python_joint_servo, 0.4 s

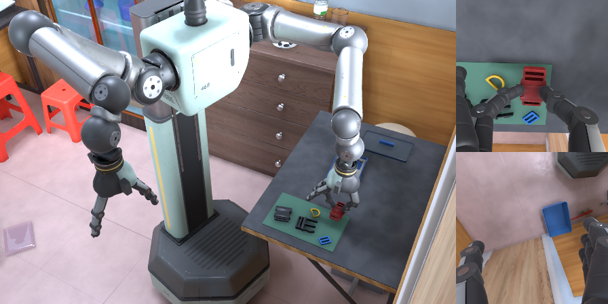R joints 9 136 -11 109 -73 43 18, 360 -527 1135, 0 0 -100, 0 100 0, 126, tips 0 -75 145, 23 74 147, 0 74 147, -23 74 147. L joints 98 9 -114 75 -71 14 -11, 586 46 863, -1 0 -100, 98 21 -1, 19, tips 0 18 146, 23 -88 140, 0 -18 147, -23 -90 139. Torso joints 703. Base. Camera 1080 -859 1972, -55 51 -66, 71 71 -4
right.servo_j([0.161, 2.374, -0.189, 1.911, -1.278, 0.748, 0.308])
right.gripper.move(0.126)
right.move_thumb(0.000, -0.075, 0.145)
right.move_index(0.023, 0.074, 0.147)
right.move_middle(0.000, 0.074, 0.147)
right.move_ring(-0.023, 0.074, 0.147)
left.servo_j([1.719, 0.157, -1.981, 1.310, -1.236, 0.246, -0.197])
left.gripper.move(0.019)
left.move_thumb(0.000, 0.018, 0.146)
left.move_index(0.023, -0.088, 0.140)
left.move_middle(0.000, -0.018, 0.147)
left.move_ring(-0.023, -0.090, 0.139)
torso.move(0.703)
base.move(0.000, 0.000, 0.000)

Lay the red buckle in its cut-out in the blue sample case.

right.servo_j([0.161, 2.372, -0.192, 1.912, -1.276, 0.744, 0.309])
left.servo_j([1.743, 0.421, -1.982, 1.595, -1.240, 0.201, 0.577])
left.gripper.move(0.004)
left.move_thumb(0.000, 0.005, 0.141)
left.move_index(0.023, -0.081, 0.144)
left.move_middle(0.000, 0.000, 0.140)
left.move_ring(-0.023, -0.083, 0.143)
torso.move(0.704)
